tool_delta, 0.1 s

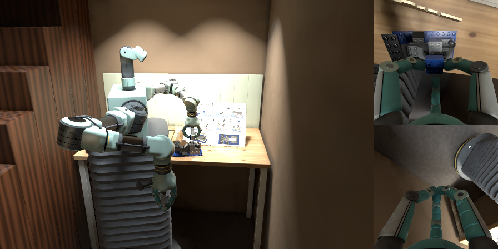R -86 640 881, 1 100 0, -1 0 100, 0, tips 0 -6 146, 7 6 146, -6 6 147. L 27 703 1665, 1 100 0, 84 -1 54, 31, tips 0 23 133, 23 -15 133, -18 -10 130. Base. Camera 810, 0 34 94, 100 1 0

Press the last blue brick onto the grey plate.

R500500500500500500500t500503498i495498498m504497498 L500502509500500501485t500495498i497506498m500500500 B500500500
